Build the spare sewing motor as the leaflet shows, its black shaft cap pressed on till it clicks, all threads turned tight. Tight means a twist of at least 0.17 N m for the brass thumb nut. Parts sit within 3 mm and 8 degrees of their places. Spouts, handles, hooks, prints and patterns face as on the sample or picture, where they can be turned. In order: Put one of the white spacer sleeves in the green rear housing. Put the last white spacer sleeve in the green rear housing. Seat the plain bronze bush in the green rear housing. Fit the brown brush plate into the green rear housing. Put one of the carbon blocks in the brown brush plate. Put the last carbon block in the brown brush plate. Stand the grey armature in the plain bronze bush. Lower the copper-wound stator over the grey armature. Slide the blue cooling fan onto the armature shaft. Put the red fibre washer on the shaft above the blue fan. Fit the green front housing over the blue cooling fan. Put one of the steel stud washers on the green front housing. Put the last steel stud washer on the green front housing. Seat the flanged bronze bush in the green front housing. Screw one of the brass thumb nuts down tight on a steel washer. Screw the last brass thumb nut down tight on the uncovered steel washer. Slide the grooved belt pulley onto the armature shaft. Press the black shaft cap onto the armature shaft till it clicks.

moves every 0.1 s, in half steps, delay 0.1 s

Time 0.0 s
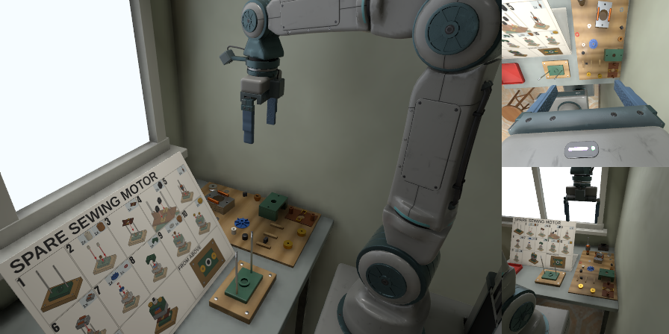C529 R505575426500600500544500590110e565510361

hold
B495500500
B482500500
B466500500
B458500500
B463500500
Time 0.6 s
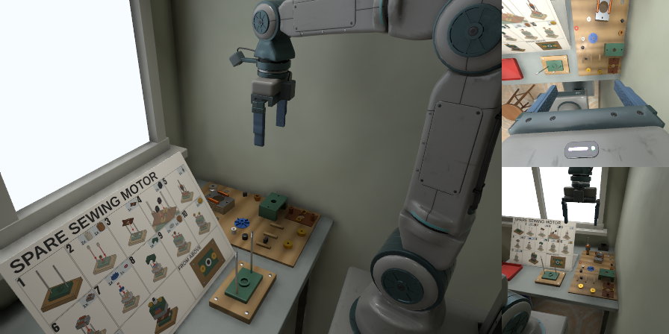C529 R516575421500600500544500590110e575510356

B478500500
hold
hold
hold
hold
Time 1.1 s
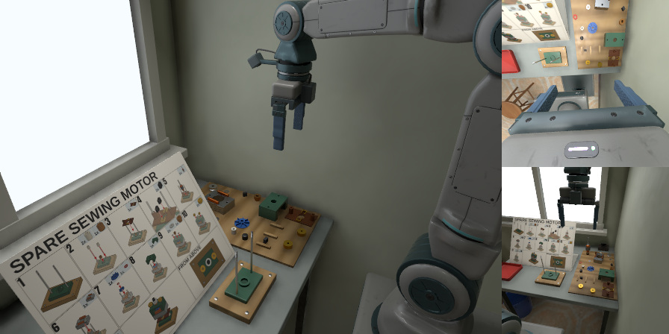C529 R520575419500600500543500590110e580510353

hold
hold
R489518505498502494460
R479538511496504491460
R462562519493504483460
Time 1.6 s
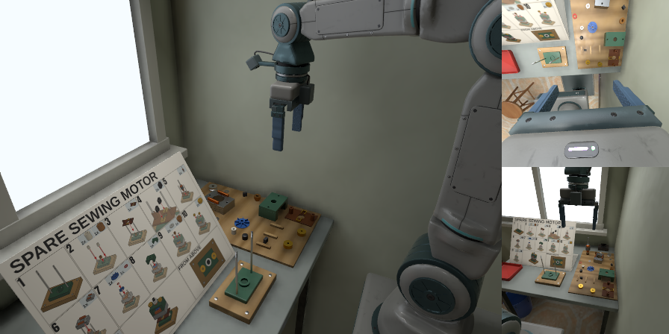C529 R518578419503600499545500589074e576510356

R455574522489506481460
R449584524489508479460
R448586525489508479488
R449586522489508479500
R449586522489508479500
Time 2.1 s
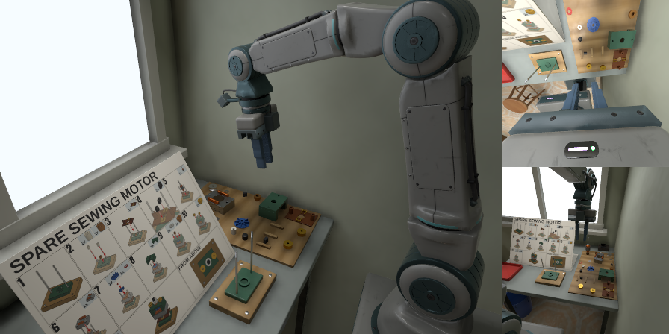C529 R508597425519598489550500587023e559514369

R449586524489508479500
R448584525488506481500
R449582522488506481500
R450578521488506481500
R460566518491506484500
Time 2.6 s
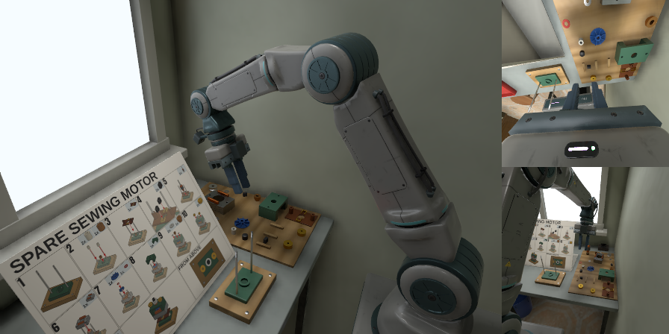C529 R493620431537590475556500583023e531533390

R471548513493504488500
R485524506
hold
hold
hold
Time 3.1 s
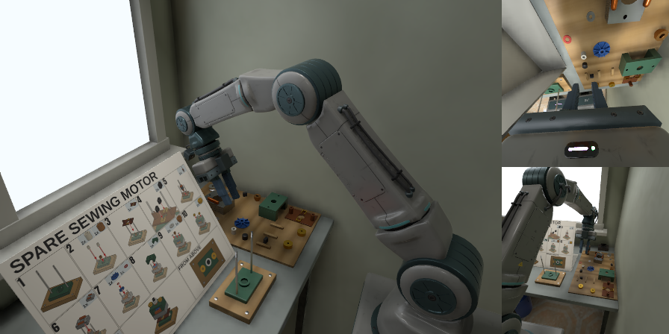C529 R489627433541587472557500582023e524541394

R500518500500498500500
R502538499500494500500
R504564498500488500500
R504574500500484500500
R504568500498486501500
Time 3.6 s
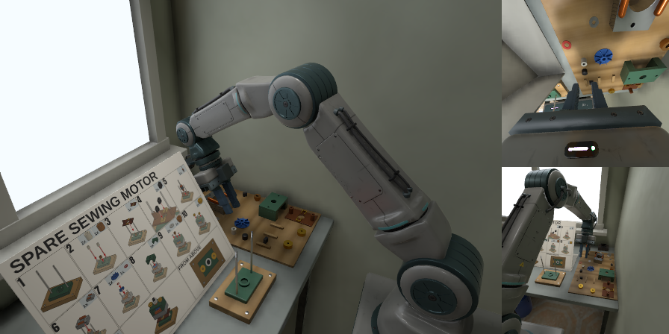C529 R490636433543587474552500585023e523543395

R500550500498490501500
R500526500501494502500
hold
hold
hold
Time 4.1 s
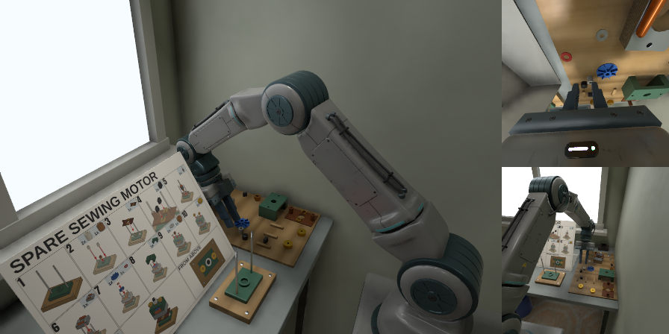C529 R490645433544587476546501589023e520546397

hold
R514500503
R529500502
R550498505
R557498506
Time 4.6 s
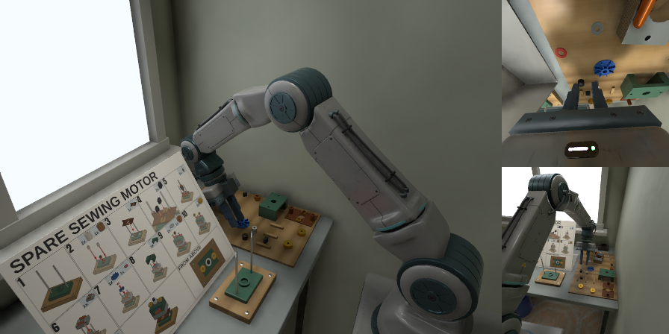C529 R496645433544587477546501589023e522544396

R553498506
R537500504
R520500500
hold
hold
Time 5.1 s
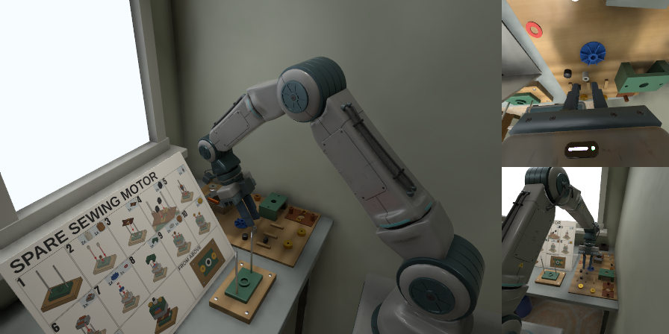C529 R504645434544587476547501588023e526540396

hold
R503512501
R507522501
R507526501
R503524501
R500522500
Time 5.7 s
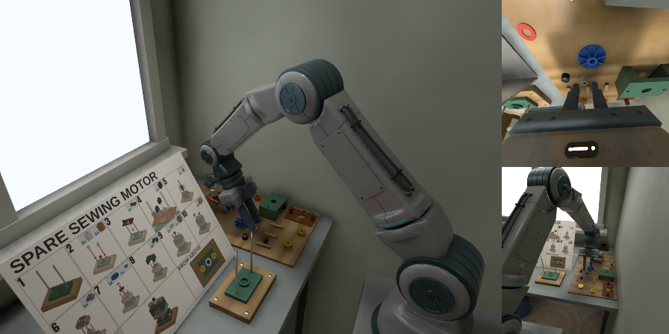C529 R505649434544587476547501589023e525542398

R500520500
R500512500
hold
hold
R500500500500498500486
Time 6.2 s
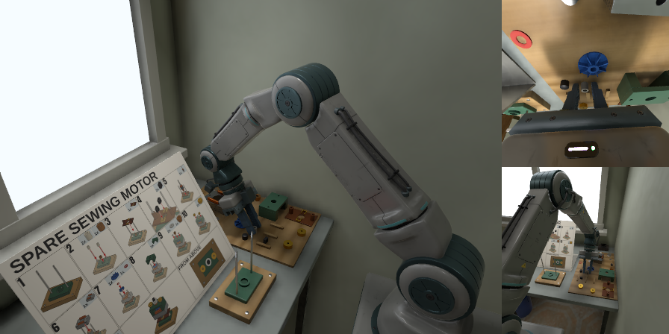C529 R505652434544587476547501588023e524543398

hold
hold
hold
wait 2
R500482500
R500462496
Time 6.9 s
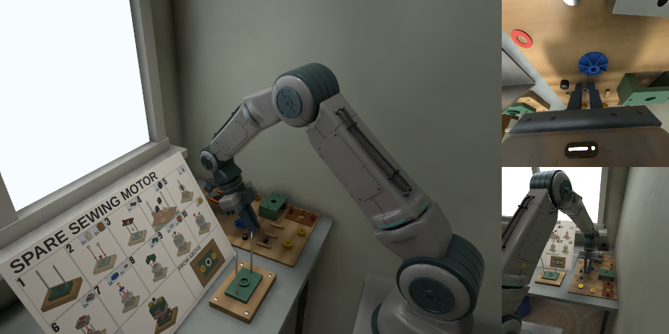C529 R505651434544587477546501589013e525543398

R499444477
R497436453
R495432433
R496432421
R495430419
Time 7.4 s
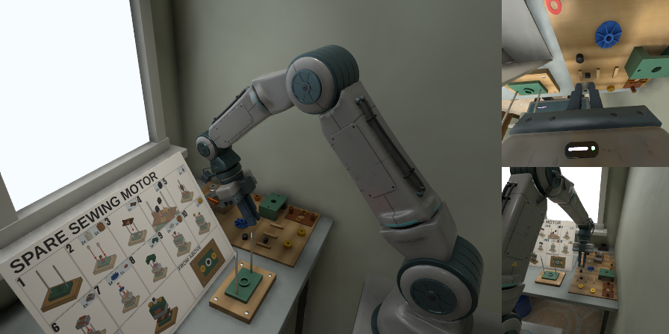C529 R504635422544587477546500589013e531532387

R497426423
R496424425
R495424424
R494434422499502498500
R496450421
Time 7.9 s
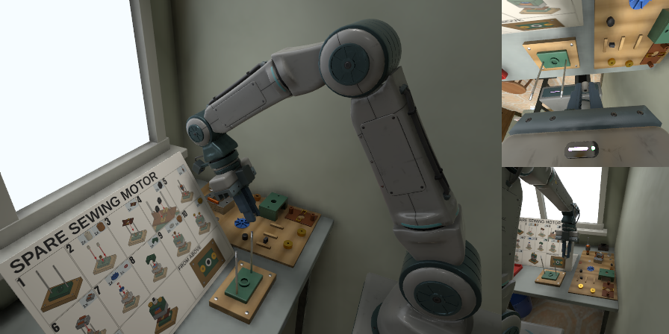C529 R502617402544587477546500589013e541521374

R497470434
R496486451
R499498477
R499500492
hold
